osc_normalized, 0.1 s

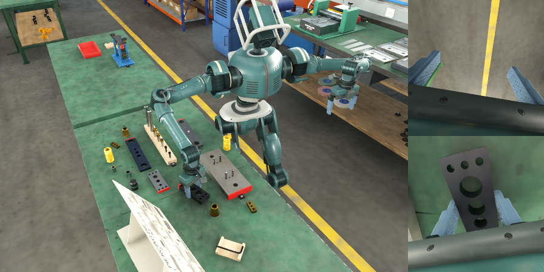R 442 -462 36, -1 1 -100, 49 -87 -1, 56. L 350 290 232, 1 0 -100, 0 100 0, 110. Base. Camera 1390 -666 1067, -77 21 -61, 29 95 -4

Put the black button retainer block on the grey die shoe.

[0.000, 0.001, 0.039, 0.000, 0.000, 0.000, 0.17, 0.000, 0.000, 0.000, 0.000, 0.000, 0.000, -1.00, 0.000, 0.000, 0.000]
